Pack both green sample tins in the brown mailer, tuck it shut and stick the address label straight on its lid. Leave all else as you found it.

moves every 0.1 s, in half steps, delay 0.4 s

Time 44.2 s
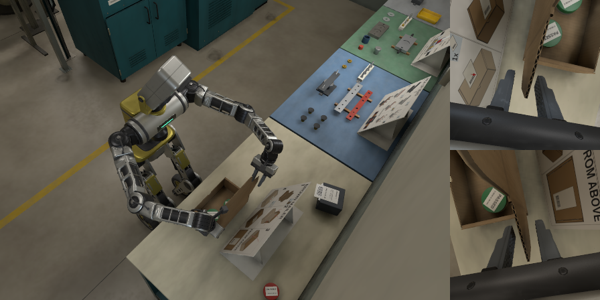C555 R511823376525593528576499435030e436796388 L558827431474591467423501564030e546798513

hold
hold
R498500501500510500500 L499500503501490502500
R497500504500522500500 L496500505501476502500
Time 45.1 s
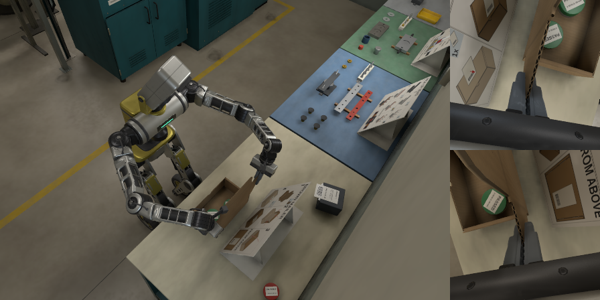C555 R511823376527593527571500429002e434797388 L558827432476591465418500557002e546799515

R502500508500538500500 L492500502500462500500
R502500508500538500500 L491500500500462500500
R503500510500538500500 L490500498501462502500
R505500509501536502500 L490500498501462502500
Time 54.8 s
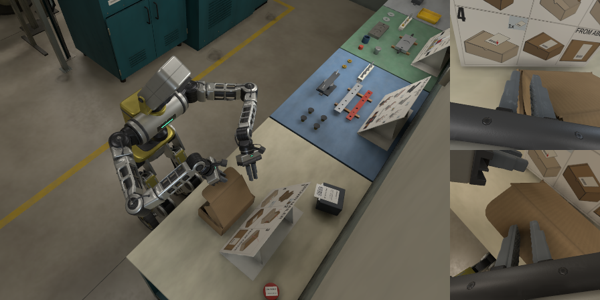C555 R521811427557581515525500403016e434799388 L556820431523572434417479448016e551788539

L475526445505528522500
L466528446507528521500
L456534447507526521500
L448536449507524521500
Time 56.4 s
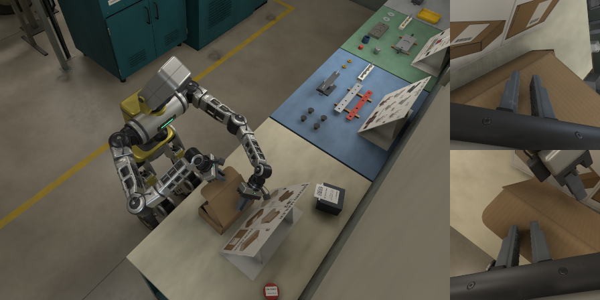C555 R520813429559581503505500400016e435799388 L538835401458575450417445487016e536798495

R497508504500514500500
R497508504500516500500
R497508504500516500500
R497508504500514500500
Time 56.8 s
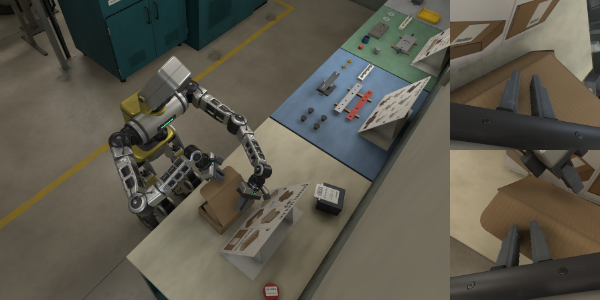C555 R519814430560580497494500400016e436799389 L538835401458575450417445487016e536798495

R497510504500514500500
R496510502500514500500
R498508501500514500500
R498508501500514500500
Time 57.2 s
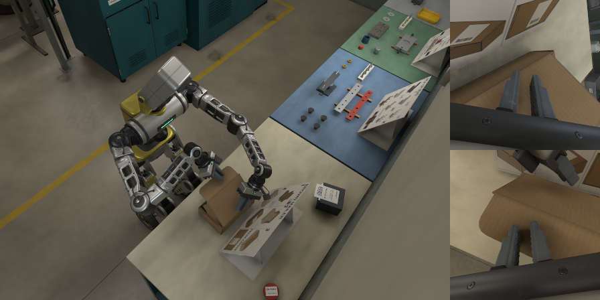C555 R518816431559580490482500402016e438799390 L538835401458575450417445487016e536798495

R498506501500510500500
R500504500
hold
hold
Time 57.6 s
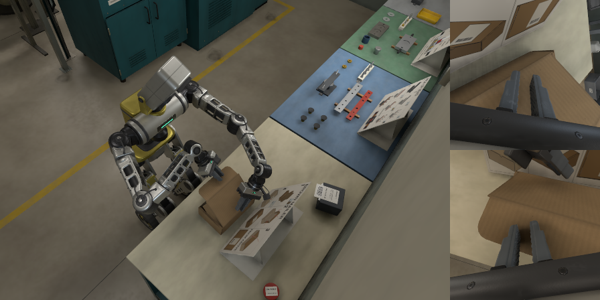C555 R518817432558580483472500404016e440799391 L538835401458575450417445487016e536798495

L496506505500502500540
L492510511500504500540
L491514514500504500540
R499500503 L491514512500504500540
R481492515500502500500 L491510509500504500540
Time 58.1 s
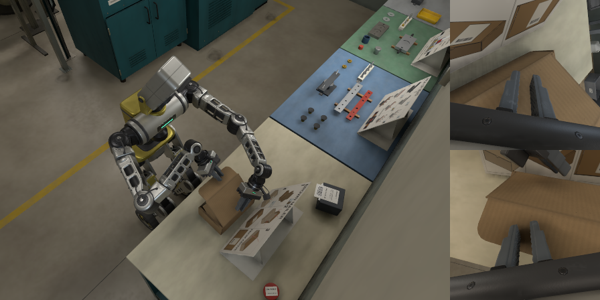C555 R517818432557580481469500405016e441799391 L538835401458575450417445487016e536798495

R462484527500504500500 L494510506500502500522
R457486530500506500500e506480503 L497502504
R463496524500506500500e503478501 L498500501
R478502514e500484500
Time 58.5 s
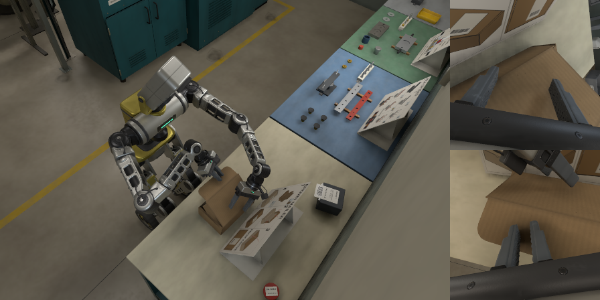C555 R517818432557580481469500405016e441799391 L536837403457575451417445490088e538800498

hold
R500500500
hold
hold
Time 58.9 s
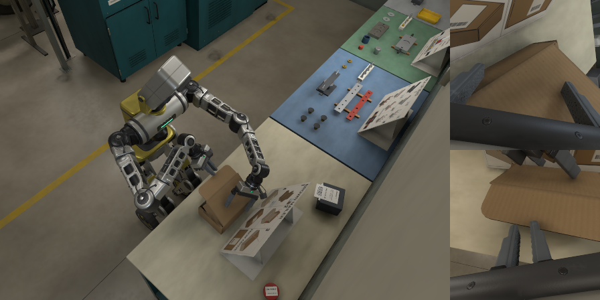C555 R509815438557580479465500406016e442796391 L536838404456575451417446491110e538800500

hold
hold
L499502503
hold
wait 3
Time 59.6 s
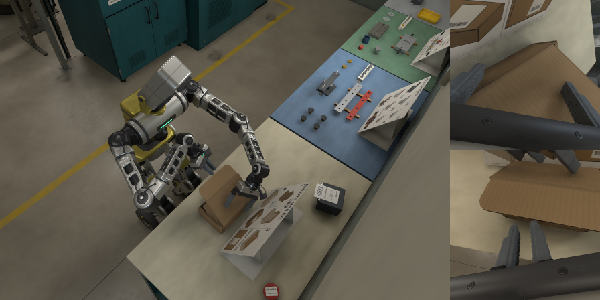C555 R508816438557580479465500406016e442795391 L536838404456575451417445490110e538800500

R506494494 L499502503
R512492489500498500500 L497502506
R508512494 L497502506502500499500
R504536498
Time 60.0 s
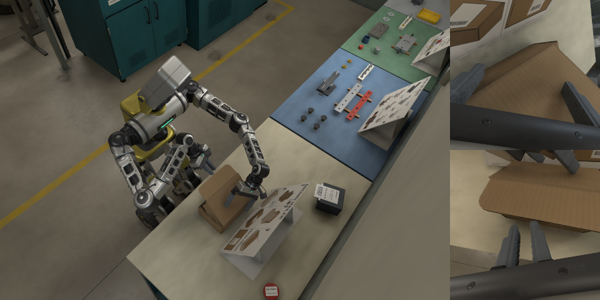C555 R508816438557580479465500406016e442795391 L536838404456575451417445490110e538801500

R503548494
R508548489
R514546483 L496508502502502499500
R519544476 L495508503
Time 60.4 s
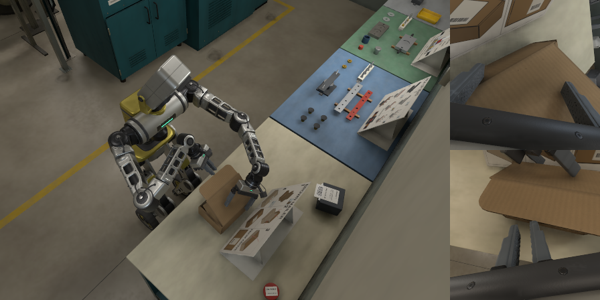C555 R509817438557580480466500406015e442795391 L535838405456575450417445490110e539801501

R522538465
R525530457
R526518459 L494514506
R524510469 L494514506502506495500
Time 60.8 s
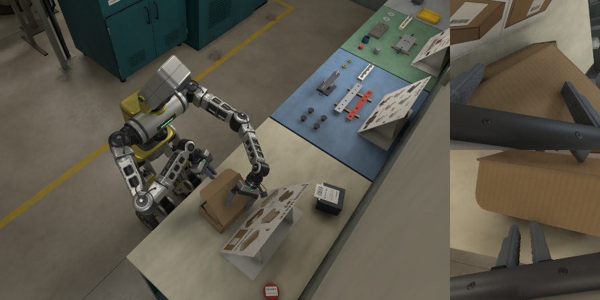C555 R510826437557580481467501406015e440801391 L536837405456574450418444489110e539801501

R520506478 L495516507498510492500
R513508486 L497516506497512490500
R505516493 L497522506497512490500
R497524499 L497524506495512491500
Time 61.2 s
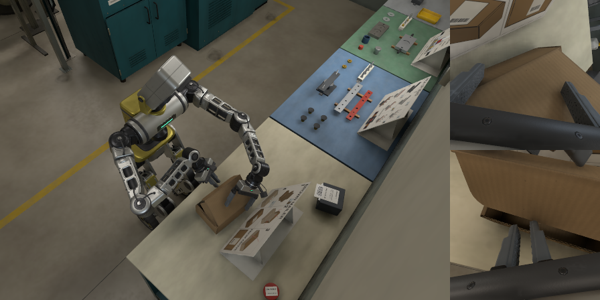C555 R515832431556580481466501406016e436805390 L535838405456574450418444489110e539801502

R493530504 L497526506494510494500
R491528509 L496526505497508495500
R491516509 L497522504498506496500
R492506506 L497520504
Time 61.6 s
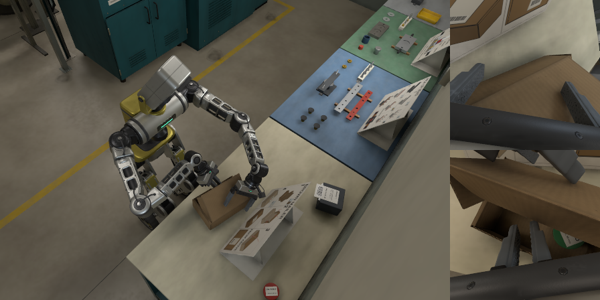C555 R516835429557580480466500406016e436806390 L535841406456575451415448496110e540802502

R495502503 L499514503501504497500
hold
hold
hold
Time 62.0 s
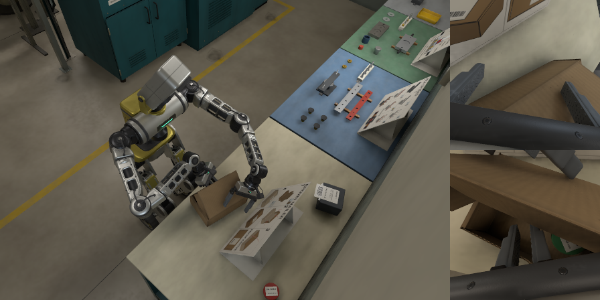C555 R514840431557580479466500406016e435809390 L535845406456575450414450500110e540805503

R494496506500508500500
R489492513501516497500
R487488518500520496500 L496504502
R486488517500522496500e527496513
R485492515500522496500e526486511
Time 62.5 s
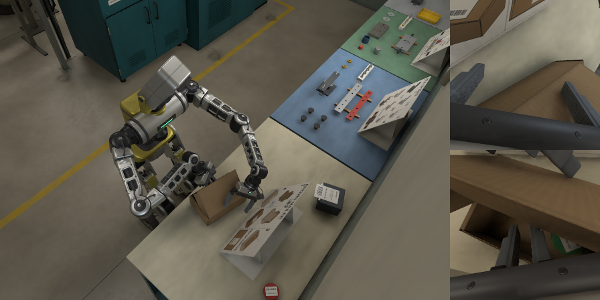C555 R514840431557580480466500406016e435809390 L535846406456575450414450501110e540805503

R483496514499524494500e524480507
R481500515501524493500e526478511
R481502515502524495500e527478513
R479502516500526496500e534474516
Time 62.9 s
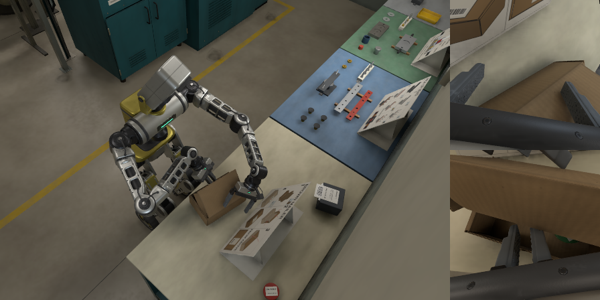C555 R511837434555578472453501412016e440809392 L535846407456575451413450501110e540805503

R478502514500526496500e533476519
R480504513500526496500e531480520
R480506513500524496500e531476520
R483512514501520497500e527484522
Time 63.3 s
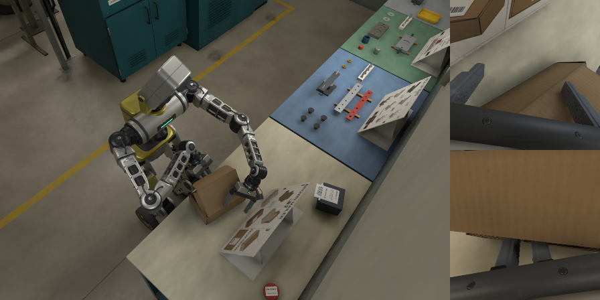C555 R507837438553576462437504422016e445804395 L535846407456575451413450501110e540805503

R488518511501516497500e523490522
R492514506501510497500e513490511
hold
hold
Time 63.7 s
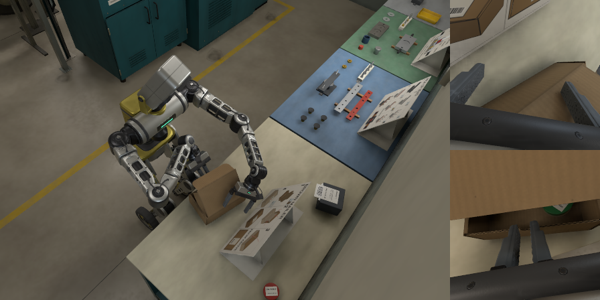C555 R502838441547574452424507436016e453799399 L535846407456575451413451502110e540805503

hold
R496506505500500500540
R491514509500502500540e508496507
R492530506500502500540e510490510
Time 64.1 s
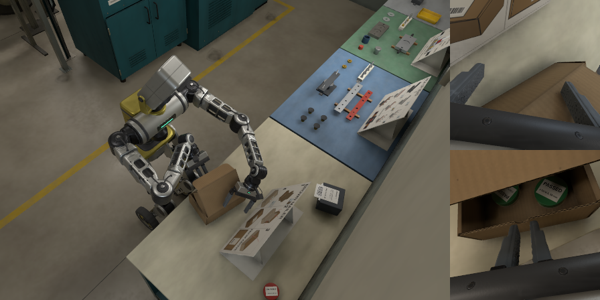C555 R500840442545573448419508442016e456797402 L535846407456575451413451502110e540805503

R498544501500500500540e506486503
R505544493501500502535e503486501
R508534489e502478499
R509520488500500500500e502476499
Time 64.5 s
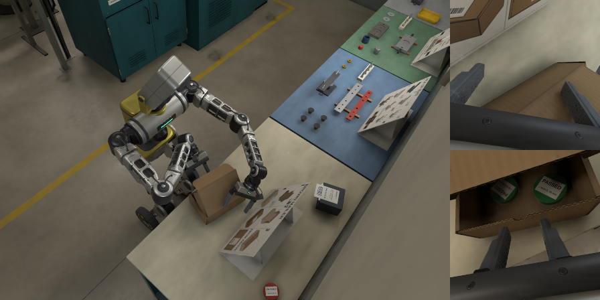C555 R499842443544573448419508443056e457797402 L535846407456575451413451502110e540805503

R509508488e500480496
R508502489500498500500 L500498500
R507500487500496500500 L502494499500498500500
R508502485500494500500 L502492499501496502500
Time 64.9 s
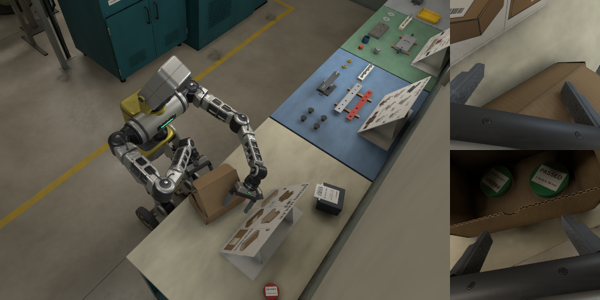C555 R500851442544573448418508443100e458793403 L535846407456575451413451502110e540805503

R512498480500492500500 L504488498501496502500
R513500477500490500500 L504486498503496501500
R514500472500488500500 L503488496503496501500
R516500471500488500500 L502490495503496501500
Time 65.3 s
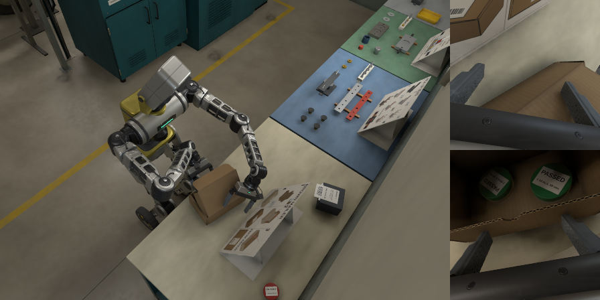C555 R502852440545573448419508442100e457791402 L535846407456575451413450501110e540805503

R518498470499488498500 L500490496503496501500
R518500470499488498500 L501494497503496501500
R516500471499488498500 L500498496503496501500
R516500471499488498500 L501500493503498501500
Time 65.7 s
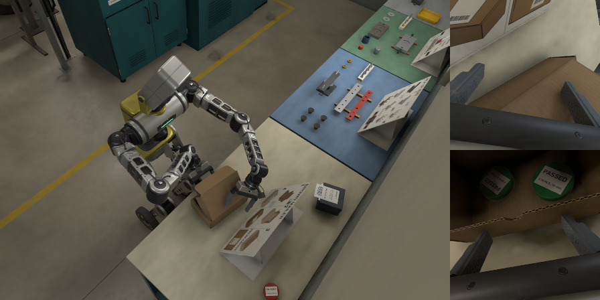C555 R504852435548574452424508436100e452789398 L536842406458575450414449497110e540803503

R517498473499490498500 L501500493503498501500
R515498476499492498500 L499502494502498499500
R513498482500492500500e485488492 L498504496502498499500
L499504498
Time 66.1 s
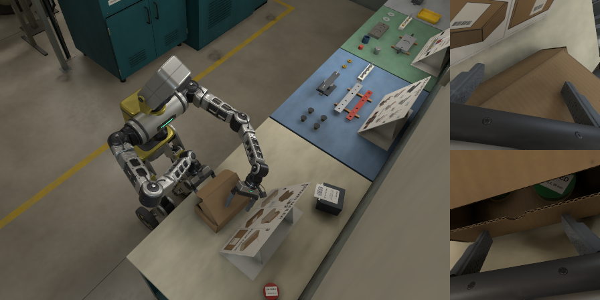C555 R507852430552574457430508429100e446787394 L536840404458575449415448492110e540802502

R503500494
hold
hold
R504500498499500498460 L497506499499502498500
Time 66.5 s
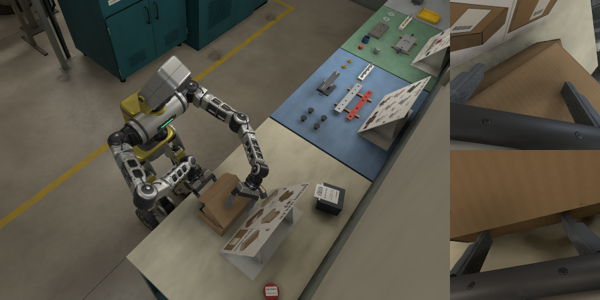C555 R509852425555574461435509425100e441785391 L537839403459575448416447489110e539801501

R500498500499500498460 L496508500
R484486513498500501460 L496510500501504497500
R466470530498498501460 L496508502500504496500
R458454536500496500471 L496504502
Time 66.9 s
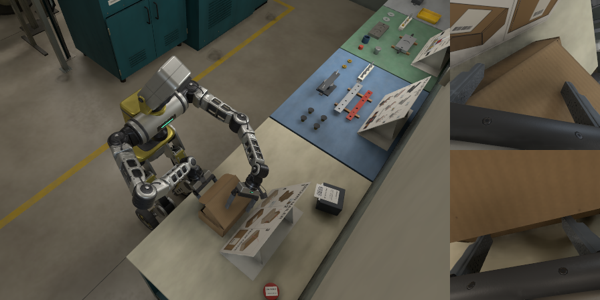C555 R510852425555574461435508424100e441785391 L537839403459575448416447489110e539801500

R461444532501494502500e491462500 L500502500
R475434520498486505500e478448496
R490428510499480507500e462446493
R502440504499478507500
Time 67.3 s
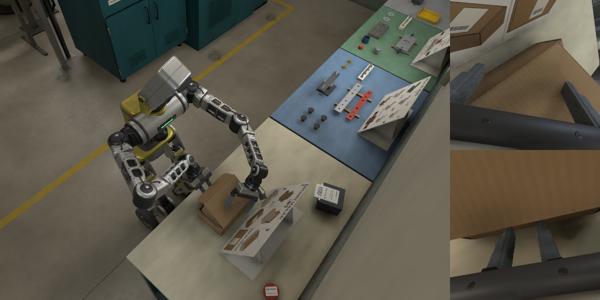C555 R506849428555573460436508424019e441784391 L536840403459575449415448491110e539802500

R512458498498478505500
R519474497499478507500
R520484496499478507500
R522488495498480505500
